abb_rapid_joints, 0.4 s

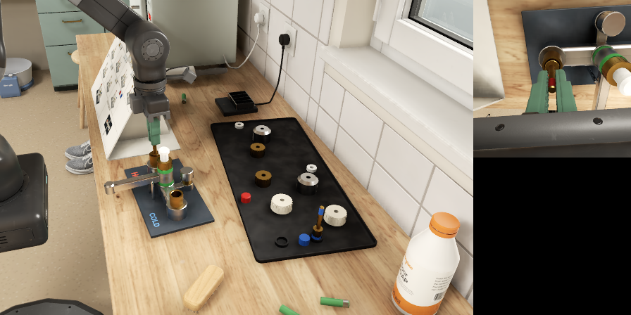R joints -7 25 109 0 46 0, 428 -21 113, 0 0 -100, 12 -99 0, 8. Torso joints 542. Base. Camera 299 -918 670, 29 78 -56, 95 -32 4
MoveAbsJ [-6.8,25.2,108.8,0.1,46.1,-0.2], vmax, fine, tool0;
g_MoveTo 8.1;
Set_torso [541.7];
Set_base [0.0,0.0,0.0];

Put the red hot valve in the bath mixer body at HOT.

g_MoveTo 23.1;
Set_base [0.1,0.1,0.0];
